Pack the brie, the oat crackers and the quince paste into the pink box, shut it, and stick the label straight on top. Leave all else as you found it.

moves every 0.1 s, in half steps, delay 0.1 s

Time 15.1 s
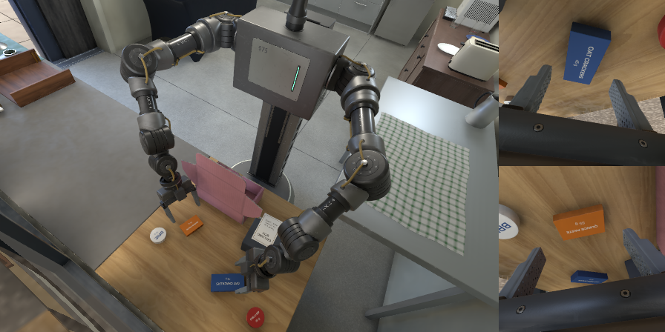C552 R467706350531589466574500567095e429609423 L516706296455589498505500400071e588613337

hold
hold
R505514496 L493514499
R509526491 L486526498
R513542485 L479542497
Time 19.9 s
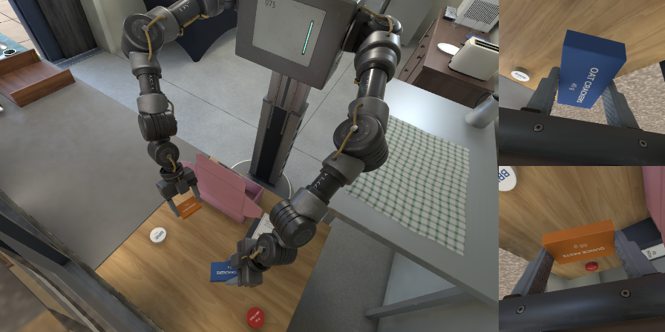C552 R472683344531589466574500567073e438583418 L507683295454589498505500400050e575589342

R500456500e500458500 L500456500e500458500
R501456502e500458500 L501458502e498458501
R498462501e502460499 L500462500e497462504
R500470500e504468498 L500470500e495470504
R500484500e504482498 L501482502e497482504
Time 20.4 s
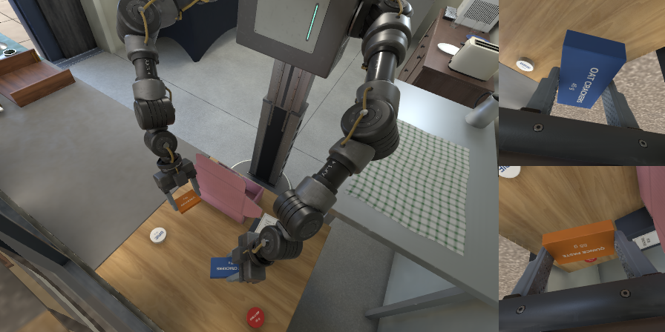C552 R472673344530589466574500567073e438573418 L507673295454589498505500400050e574579342

Re502494499
hold
L499500498
hold
R501496502
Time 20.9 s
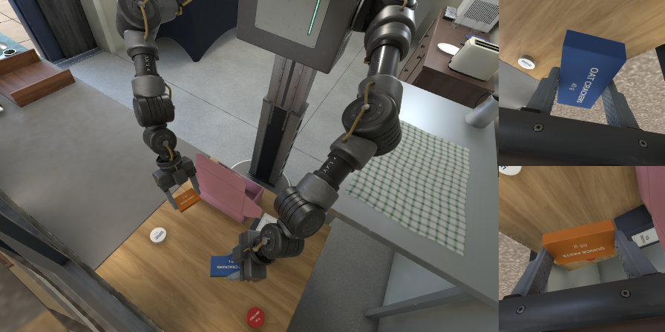C552 R472672344530589466574500567073e438573418 L507672295454589498505500400050e574579343

L502498504
L512500510500496500500
L527506518500494500500
L549512532502490499500
L569518546503484501500
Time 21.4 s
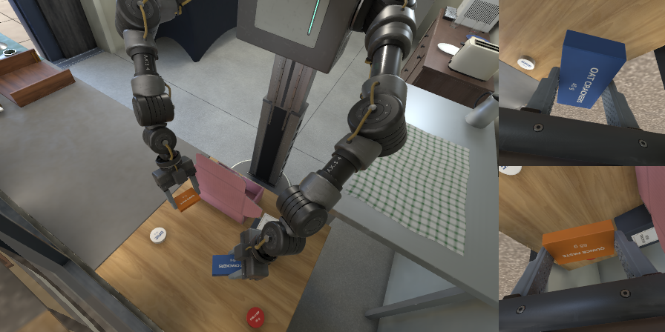C552 R472672344531589466574500567073e438572418 L511673298455589497508500400050e582577340

L584520557503480501500e613490481
L590524565504478503500e615496489
L590524570505478502500
L588526575504476500500
L582524576504474500500
